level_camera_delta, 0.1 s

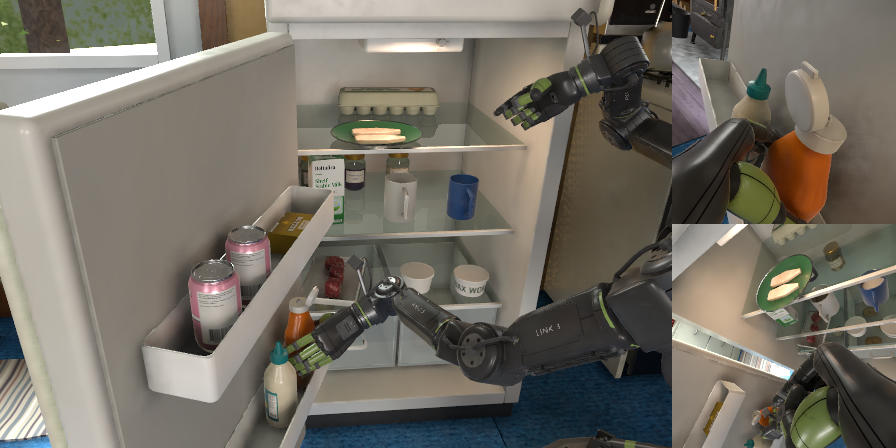R 314 253 1034, -87 36 -33, -16 42 89, 0, tips 21 44 80, 17 48 125, 6 43 74, -10 41 66, -23 39 60. L -78 710 930, -75 57 34, 43 2 90, 96, tips 15 13 123, 21 -106 124, 4 -106 125, -13 -107 122, -28 -104 102. Camera 1237, 0 43 90, 100 0 0

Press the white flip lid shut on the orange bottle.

R500500500500500500500t501499500i500501500m500500500r500500501l500500500 L495502502500500500500t500499500i500500500m500500500
